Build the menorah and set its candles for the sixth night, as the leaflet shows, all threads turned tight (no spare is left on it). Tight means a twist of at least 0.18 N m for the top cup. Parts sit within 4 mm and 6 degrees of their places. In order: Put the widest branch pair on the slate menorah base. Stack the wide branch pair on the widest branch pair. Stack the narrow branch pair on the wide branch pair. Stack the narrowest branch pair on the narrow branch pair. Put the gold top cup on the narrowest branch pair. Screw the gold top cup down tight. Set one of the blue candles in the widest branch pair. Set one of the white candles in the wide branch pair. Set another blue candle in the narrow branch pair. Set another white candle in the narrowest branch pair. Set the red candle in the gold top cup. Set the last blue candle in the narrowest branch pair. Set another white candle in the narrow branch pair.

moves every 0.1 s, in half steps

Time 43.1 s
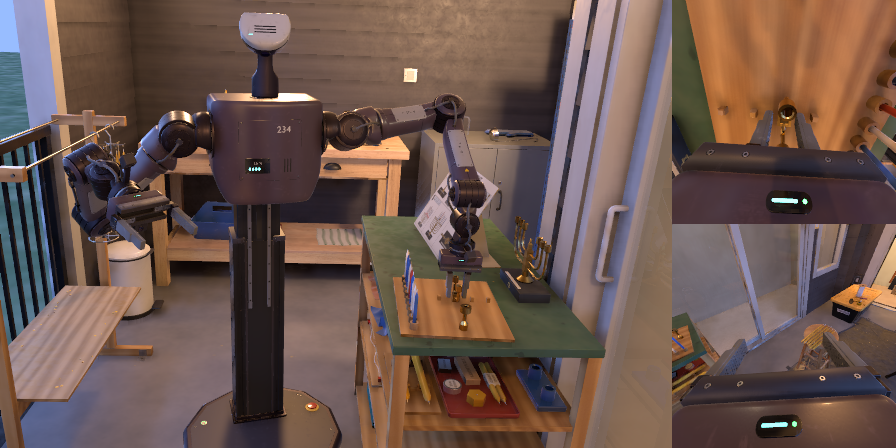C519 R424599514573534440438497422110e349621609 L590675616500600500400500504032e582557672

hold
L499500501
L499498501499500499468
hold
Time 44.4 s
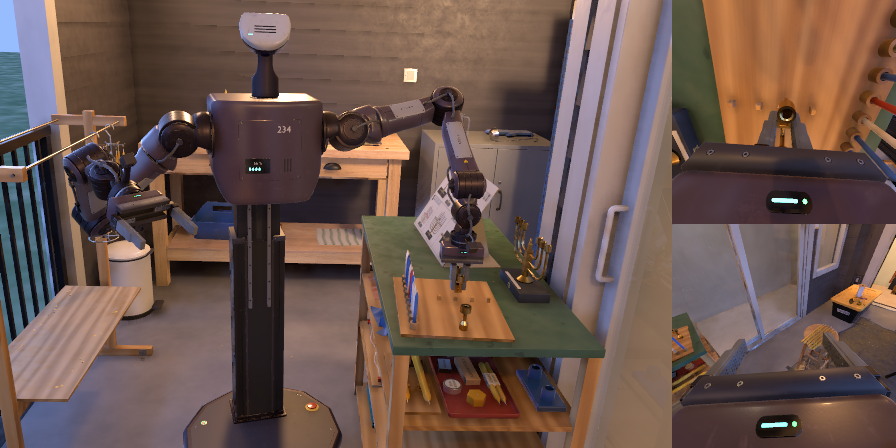C519 R424599514573534440438497422110e349621609 L591666616501600500400501504019e580552674

L533424518
L554428527500498500500
L568434533
L574440535500498500500
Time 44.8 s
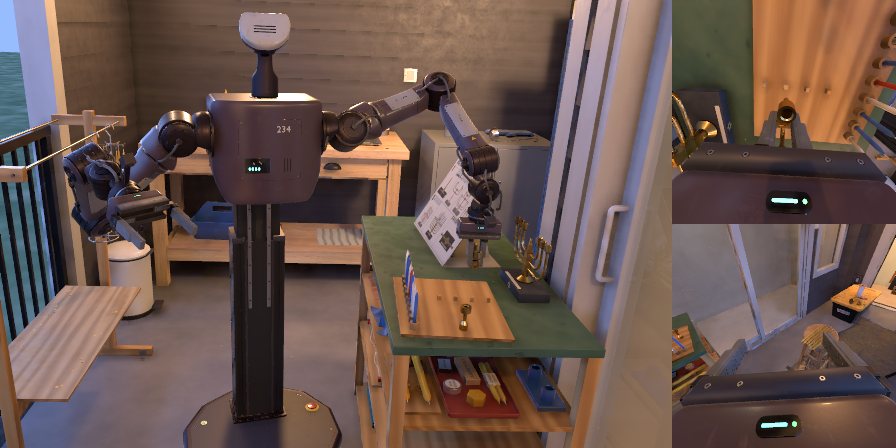C519 R424599514573534440438497422110e349621609 L603651622500600500400500502019e575542678

L577448538500496500500
L577452538
L579454540500498500500
L579456540
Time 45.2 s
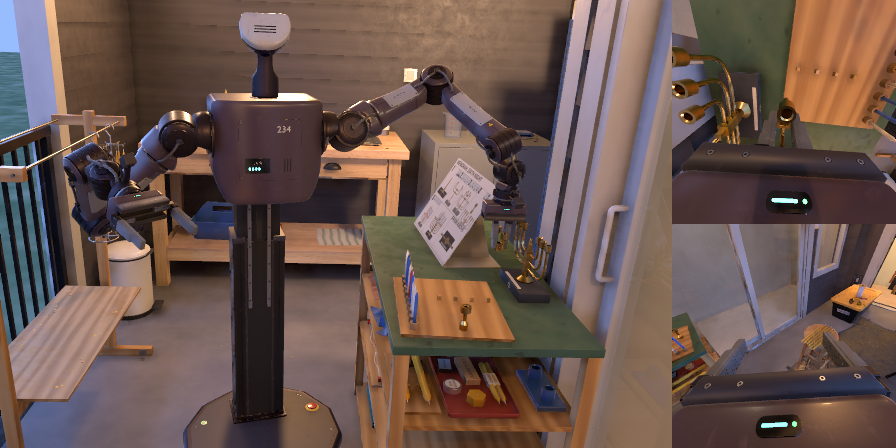C519 R424599514573534440438497422110e349621609 L621641631500600500400500500019e573538679

L580458541501498499500
L581460540501496499500
L577466538
L571474535500498500500
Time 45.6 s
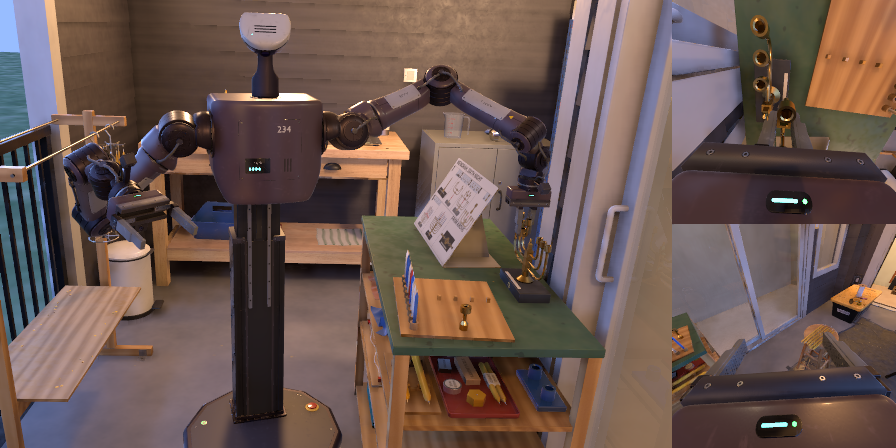C519 R424599514573534440438497422110e349621609 L639633639500600500400500498019e575537673

L551490527
L529506516
L511510508
L500508503
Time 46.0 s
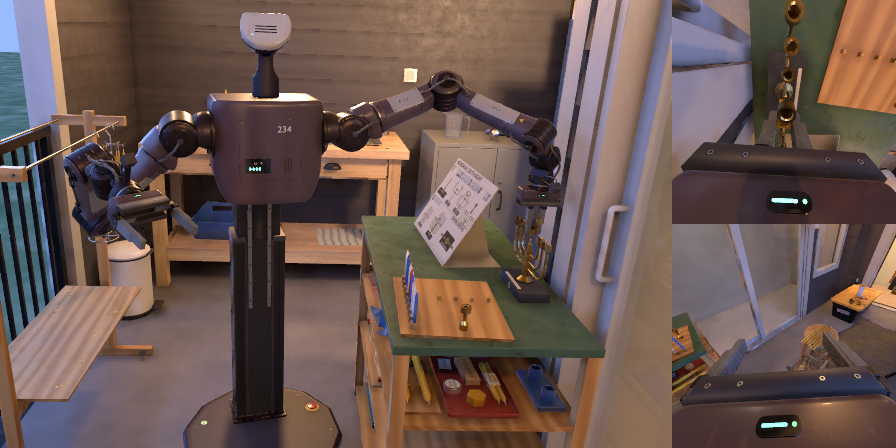C519 R424599514573534440438497422110e349621609 L645635642500600500400500497019e578540669

L497504503
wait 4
L496498501
hold
L496496501
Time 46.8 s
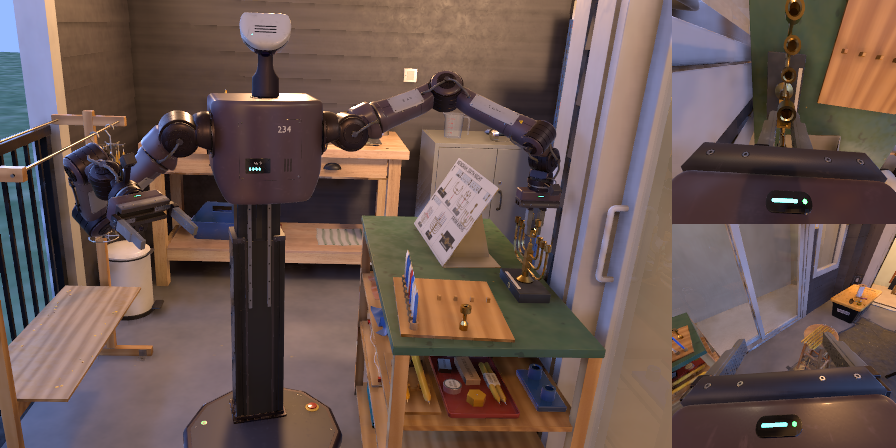C519 R424599514573534440438497422110e349621609 L645636642500600500400500497019e578541669

L496496501
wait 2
L496508501499500499500
L496520501
L496524501
